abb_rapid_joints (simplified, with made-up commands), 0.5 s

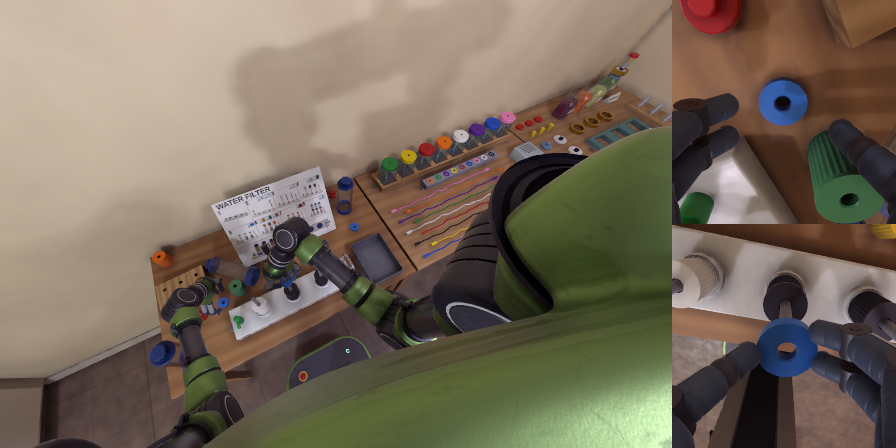R joints -25 -2 108 40 -97 107, 390 0 221, 0 0 -100, 27 -96 0, 31, tips 0 -24 145, 12 24 146, -12 25 146. L joints 11 -1 79 33 -50 124, 495 253 54, 0 0 -100, 87 -49 0, 58, tips 0 38 145, 12 -37 147, -12 -37 147. Torso joints 841. Base. Camera 93 -29 1010, 45 -23 -86, -45 -89 0
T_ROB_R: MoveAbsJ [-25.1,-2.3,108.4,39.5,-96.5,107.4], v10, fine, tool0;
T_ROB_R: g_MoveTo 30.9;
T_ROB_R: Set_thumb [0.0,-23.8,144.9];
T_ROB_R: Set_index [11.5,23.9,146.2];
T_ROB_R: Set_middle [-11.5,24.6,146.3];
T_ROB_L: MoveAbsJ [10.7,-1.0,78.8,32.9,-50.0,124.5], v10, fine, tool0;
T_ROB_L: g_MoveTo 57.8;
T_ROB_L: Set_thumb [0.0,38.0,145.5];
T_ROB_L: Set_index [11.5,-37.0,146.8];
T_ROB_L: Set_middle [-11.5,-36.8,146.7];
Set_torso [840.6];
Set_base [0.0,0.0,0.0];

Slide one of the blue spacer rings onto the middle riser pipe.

T_ROB_R: MoveAbsJ [-26.4,-2.3,103.7,37.1,-93.2,105.8], v50, fine, tool0;
T_ROB_R: g_MoveTo 16.5;
T_ROB_R: Set_thumb [0.0,-12.5,141.8];
T_ROB_R: Set_index [11.5,14.0,143.3];
T_ROB_R: Set_middle [-11.5,14.0,143.4];
T_ROB_L: MoveAbsJ [10.6,1.3,69.9,36.1,-44.3,120.0], v80, fine, tool0;
T_ROB_L: g_MoveTo 45.1;
T_ROB_L: Set_thumb [0.0,32.5,144.9];
T_ROB_L: Set_index [11.5,-32.0,146.3];
T_ROB_L: Set_middle [-11.5,-31.9,146.2];
